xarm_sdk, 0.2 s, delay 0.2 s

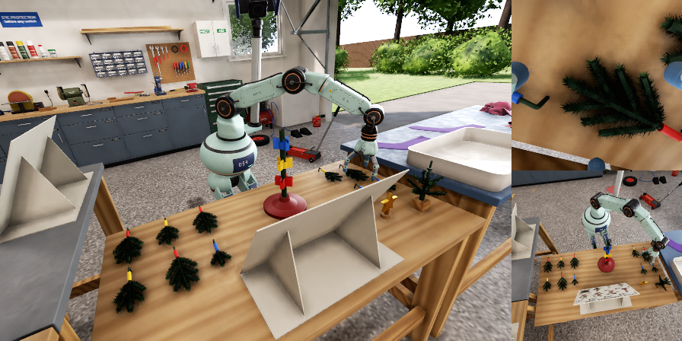R 560 273 51, -9 -1 -100, -95 29 8, 120, tips 0 -68 147, 59 34 147, -59 34 147. Base. Camera 1012 -662 537, -72 54 -43, 63 77 -8
arm.set_servo_cartesian([560.0, 272.6, 50.5, 175.4, -1.8, -106.9])
arm.set_gripper_position(720)
arm.move_thumb(0.0, -68.4, 147.0)
arm.move_index(59.0, 33.9, 147.0)
arm.move_middle(-59.0, 33.9, 147.0)
base.move(0.0, 0.0, 0.0)

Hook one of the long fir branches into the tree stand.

arm.set_servo_cartesian([559.7, 273.0, 23.2, 175.8, -1.4, -106.9])
arm.set_gripper_position(721)
arm.move_thumb(0.0, -68.6, 146.9)
arm.move_index(59.0, 33.8, 146.5)
arm.move_middle(-59.0, 33.8, 146.5)
base.move(0.0, 0.1, 0.0)
